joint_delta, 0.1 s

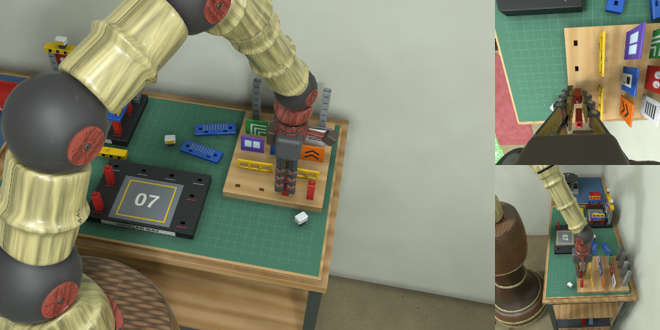R joints 31 26 36 86 1 32 -120, 534 -297 77, 0 0 -100, 100 -4 -1, 15. Torso joints 289. Base. Camera -284 -338 1094, 64 10 -76, 16 -99 1

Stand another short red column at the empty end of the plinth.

R500496498502500504500492 B500500500
